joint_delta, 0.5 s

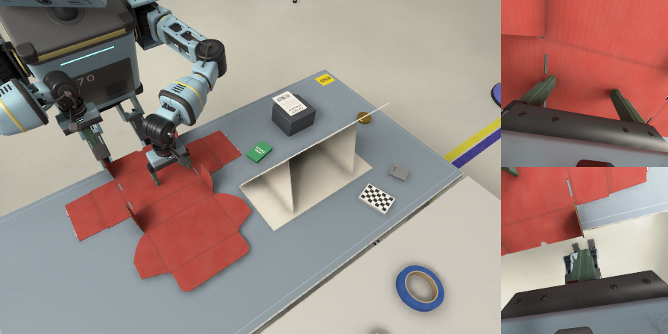R joints 120 36 -87 133 94 -92 99, 345 -115 108, 7 0 -100, -3 -100 0, 0. L joints 112 17 -96 83 88 -83 66, 535 51 15, 1 0 -100, -1 -100 0, 104. Torso joints 423. Base. Camera 1196 -115 879, -49 36 -80, 59 81 0

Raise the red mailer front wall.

R452510462505428522494501 L489498492494493510500501 B500500500
